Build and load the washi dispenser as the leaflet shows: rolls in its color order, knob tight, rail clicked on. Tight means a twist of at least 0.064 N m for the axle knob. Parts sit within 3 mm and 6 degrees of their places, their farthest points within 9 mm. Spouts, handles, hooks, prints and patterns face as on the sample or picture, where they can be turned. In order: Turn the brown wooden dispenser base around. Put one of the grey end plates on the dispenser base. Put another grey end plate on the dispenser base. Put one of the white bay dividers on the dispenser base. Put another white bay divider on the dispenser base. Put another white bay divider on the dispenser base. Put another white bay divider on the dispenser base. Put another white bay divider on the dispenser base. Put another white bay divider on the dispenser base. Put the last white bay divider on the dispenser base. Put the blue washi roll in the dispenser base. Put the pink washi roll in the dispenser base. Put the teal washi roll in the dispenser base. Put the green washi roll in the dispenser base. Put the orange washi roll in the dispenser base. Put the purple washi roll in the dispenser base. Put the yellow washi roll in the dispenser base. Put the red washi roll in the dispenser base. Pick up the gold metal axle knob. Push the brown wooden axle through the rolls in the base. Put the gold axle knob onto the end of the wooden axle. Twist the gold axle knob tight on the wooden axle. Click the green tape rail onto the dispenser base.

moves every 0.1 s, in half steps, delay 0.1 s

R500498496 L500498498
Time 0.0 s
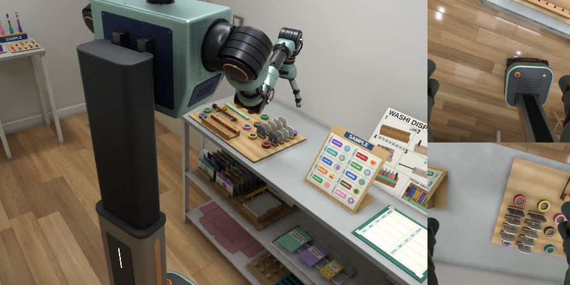C533 R566660577500600500418500558126t500425646i512574647m488574647e530626510 L472673623500600500582500442126t500575645i512426647m488426647e429642561

B501502497
B503506490
B506512479
B509518469
B511523459
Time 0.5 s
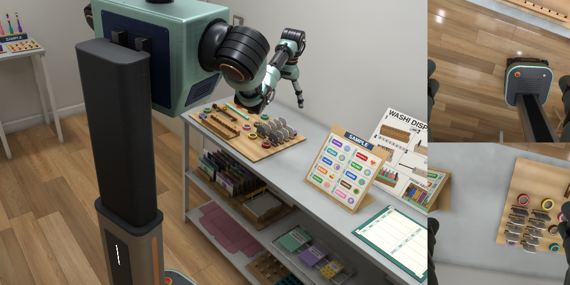C533 R569660574500600500421500561126t500425646i512574647m488574647e530626510 L477673625500600500579500439126t500575645i512426647m488426647e431641564

B514528450
B517533442
B520537435
B521539430
B522541426
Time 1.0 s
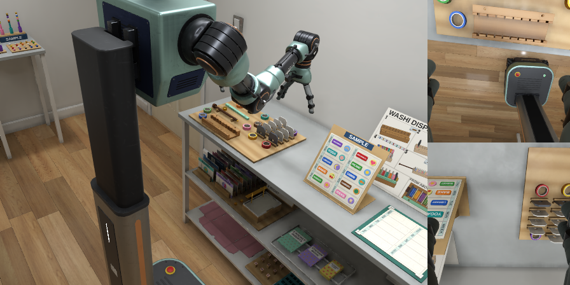C533 R580660567500600500436500577126t500425646i512574647m488574647e528626512 L501673636500600500564500423126t500575645i512426647m488426647e442641584

B523543422
B525544420
B525544419
B524543423
B522541426
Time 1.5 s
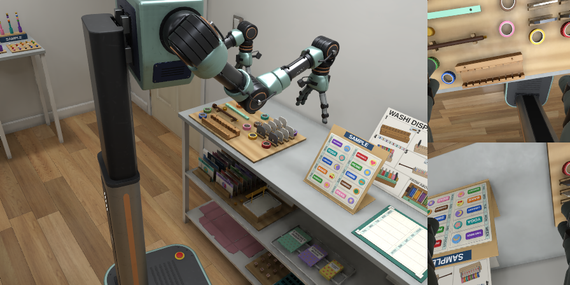C533 R593660551500600500461500592126t500425646i512574647m488574647e527626514 L537673641500600500539500408126t500575645i512426647m488426647e466641608

B521539429
B519536434
B517533442
B515528449
L496496496 B513524456
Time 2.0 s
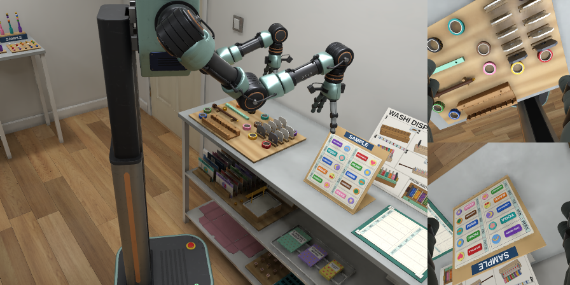C533 R600660536500600500485500599126t500425646i512574647m488574647e526627516 L568673637500600500515500401126t500575645i512426647m488426647e492642623

B509518467
B506513478
B503507488
hold
hold
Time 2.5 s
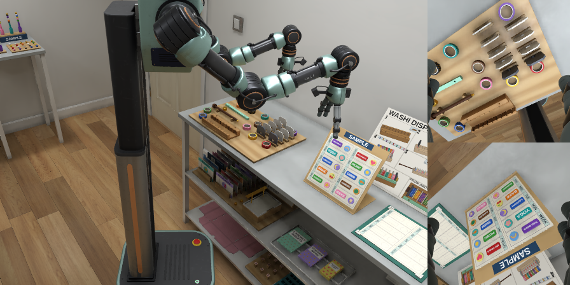C533 R602660530500600500495500600126t500425646i512574647m488574647e526627517 L579673633500600500505500400126t500575645i512426647m488426647e504642627

hold
hold
hold
hold
hold
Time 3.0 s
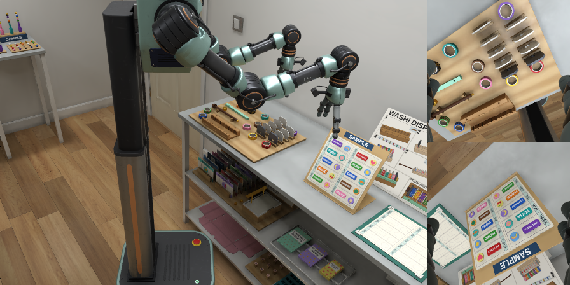C533 R601660530500600500494500600126t500425646i512574647m488574647e527626517 L579673633500600500506500400126t500575645i512426647m488426647e504642627

hold
hold
hold
L482506499500506500500t500492500i500508500m500508500
L462518500500514500500t500488500i500512500m500512500
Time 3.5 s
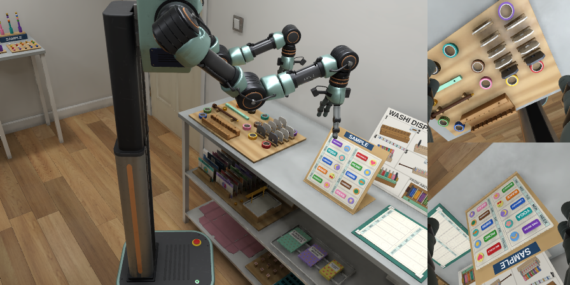C533 R601660530500600500494500600126t500425646i512574647m488574647e527626517 L579673633500600500505500400126t500575645i512426647m488426647e504642627

L436532504500524500500t500489500i500512500m500512500
L416544505500532500500t500491500i500511500m500511500
L404552503500536500500t500493500i500504500m500504500
L400556503500540500500t500494500i500504500m500504500
L398558504500540500500t500495500i500504500m500504500
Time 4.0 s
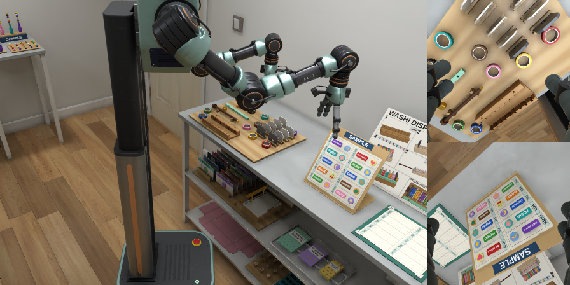C533 R601660530500600500494500600126t500425646i512574647m488574647e527626517 L559685634500600500478500402100t500559646i512442647m488442647e485648632

L400556503500540500500t500501500
L396558504500540500500t500500499
L400556503500540500500t500502500i500499500m500499500
L400556503500540500500t500494500i500505500m500505500
L398558502500540500500t500498500i500501500m500501500
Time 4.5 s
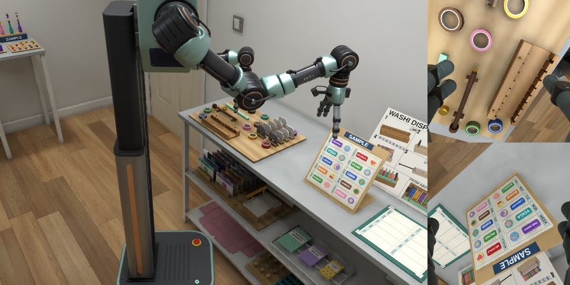C533 R601660530500600500494500600126t500425646i512574647m488574647e527626517 L532701635501600500443501418096t500558646i512445647m488445647e455647639

L406552503500536500500t500491500i500506500m500506500
L416548503500532502500t500501500i500499500m500499500
L442542501500522502500
L472534500500510500500
L490520499500504500500
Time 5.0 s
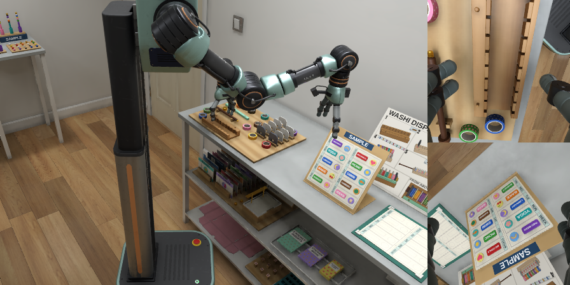C533 R601660530500600500494500600126t500425646i512574647m488574647e527626517 L511714635500600500423500437090t500554646i512447647m488447647e434639643

hold
hold
hold
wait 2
L498496498
hold
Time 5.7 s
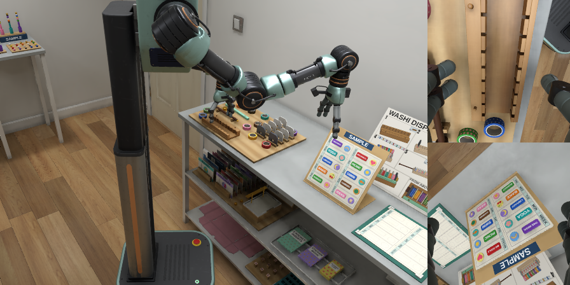C533 R601660530500600500494500600126t500425646i512574647m488574647e527626517 L511716635500600500422500438091t500555646i512447647m488447647e433640642

hold
L498498498
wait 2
L498510498
L498522498
L498534498
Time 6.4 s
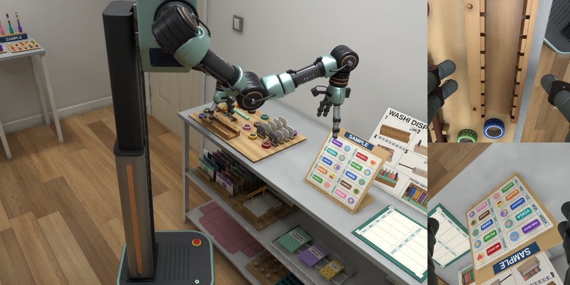C533 R601660530500600500494500600126t500425646i512574647m488574647e527626517 L511717635500600500422500438091t500555646i512447647m488447647e433640641

L498540498
L498534500
L498524500
L498514498
hold
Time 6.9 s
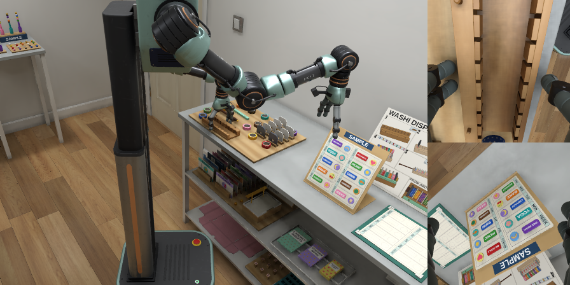C533 R601660530500600500494500600126t500425646i512574647m488574647e527626517 L510726636500600500422500438091t500555646i512447647m488447647e435643636

L498498498
hold
Lt500495500i500503500m500503500
Li500504500m500504500
Lt500495500i500504500m500504500
Li500504500m500504500
Li500504500m500504500
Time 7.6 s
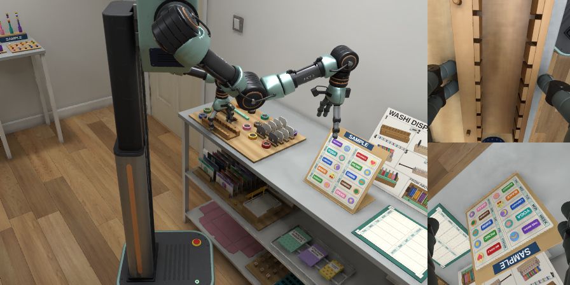C533 R601660530500600500494500600126t500425646i512574647m488574647e527626517 L511726635500600500422500438083t500550646i512450647m488450647e435643636

Lt500498500i500504500m500504500
Lt500498500i500504500m500504500
Lt500497500i500504500m500504500
Lt500497500i500505500m500505500
Lt500497500
Lt500496500
Lt500486499i500510499m500510499
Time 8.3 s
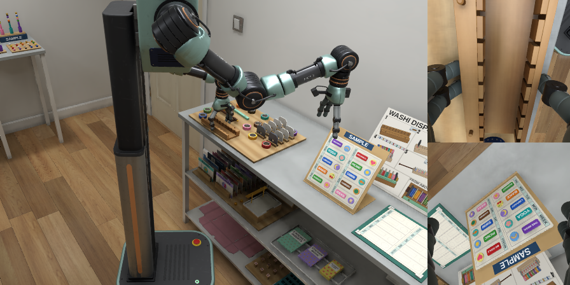C533 R601660530500600500494500600126t500425646i512574647m488574647e527626517 L510726635500600500422500438074t500547646i512456647m488456647e435643636

Lt500476497i500517498m500517498
Lt500475496i500519498m500519498
Lt500473495i500521497m500521497
hold
hold
Lt500474496i500522497
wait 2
L498494498500502500500
L498480498500508500500
L498466500500516498500
L500462500500536498500
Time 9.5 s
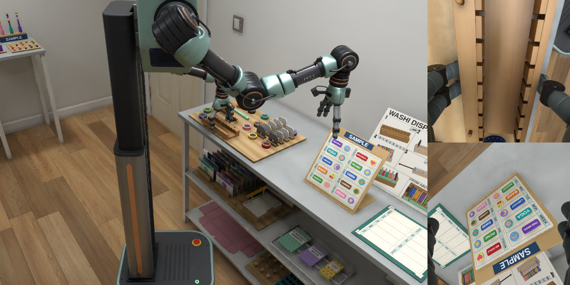C533 R601660530500600500494500600126t500425646i512574647m488574647e527626517 L510725635500600500420500440072t500545645i512456647m488456647e435642637

L500462500500556500500
L500468498500566500500
L498478498500568500500
L498484498500570500500
L500488500500570500500
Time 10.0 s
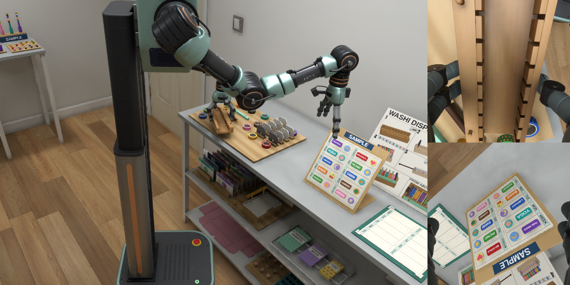C533 R601660530500600500494500600126t500425646i512574647m488574647e527626517 L511717636500600500401500485072t500545645i512456647m488456647e433640641

L500490500500570500500
L500492498500570500500
L498494498500570500500
L498496498500572500500
L498496498500572500500
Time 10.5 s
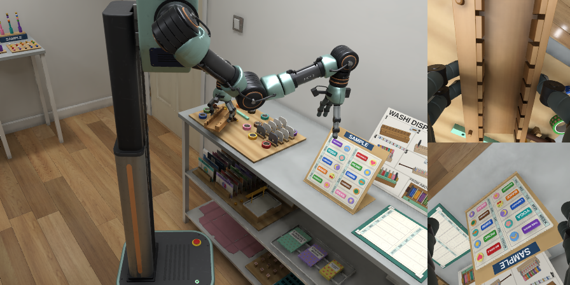C533 R601660530500600500494500600126t500425646i512574647m488574647e527626517 L511715636500600500413500549072t500545645i512456647m488456647e433639643

L500496498500572500500
L500498498500570500500
L498498498500570498500
L498498498500570498500
L498500500500570500500
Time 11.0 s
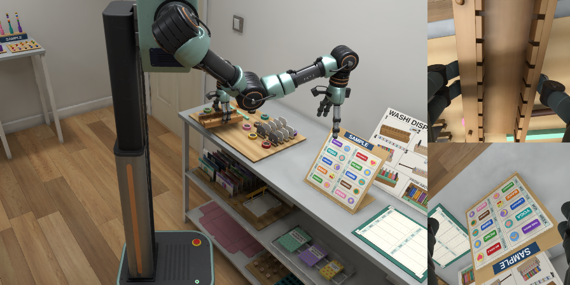C533 R601660530500600500494500600126t500425646i512574647m488574647e527626517 L511715636500600500462500593072t500545645i512456647m488456647e433639643

L498502500500572500500
L498502498500570500500
L500504498500570500500
L500508498500570500500
L498514498500570500500
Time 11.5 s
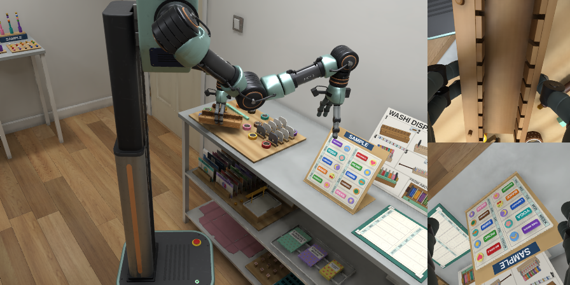C533 R601660530500600500494500600126t500425646i512574647m488574647e527626517 L511717636500600500527501596072t500545645i512456647m488456647e434640642

L498520498500566498500
L500514498500542498500
L498502498502516500500
hold
L498496498
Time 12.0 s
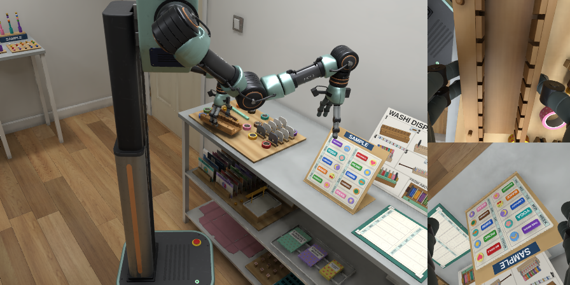C533 R601660530500600500494500600126t500425646i512574647m488574647e527626517 L511721636500600500567500575072t500545645i512456647m488456647e434641640

L498500498500502500500
L500510500500518500500
L500520500500532500500
L498524498500526500500
L498520496500512498500
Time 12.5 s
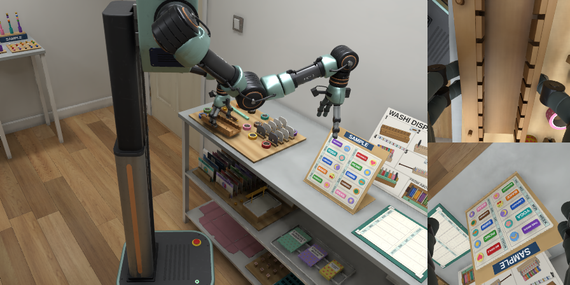C533 R601660530500600500494500600126t500425646i512574647m488574647e527626517 L511723636499600500575500566072t500545645i512456647m488456647e435642638

L498510498500504498500
hold
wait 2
L498498498t500487499i500511499m500511499
Lt500499500i500500501m500500501
Lt500501500i500498500m500498500
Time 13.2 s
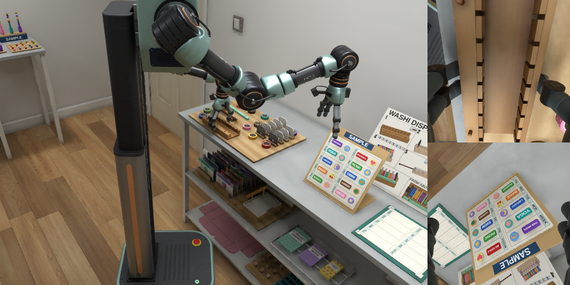C533 R601660530500600500494500600126t500425646i512574647m488574647e527626517 L511727636500600500579500561073t500546645i512456647m488456647e435643637

Lt500502500i500497500m500497500
Lt500503500i500497500m500497500
Lt500507500i500493500m500493500
hold
hold
hold
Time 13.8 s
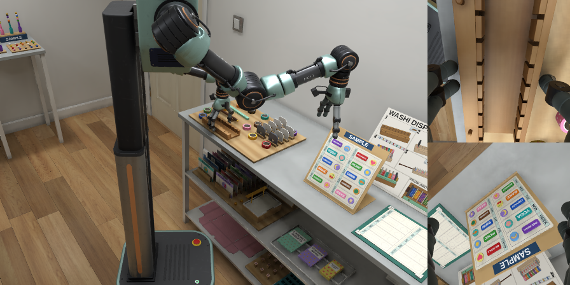C533 R601660530500600500494500600126t500425646i512574647m488574647e527626517 L511726636500600500579500561088t500554646i512448647m488448647e435643637

hold
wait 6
L498480498t500488500i500508500m500508500
L502462498t500484500i500511500m500511500
L526456491t500487500i500511500m500511500
L555460481i500511500m500511500
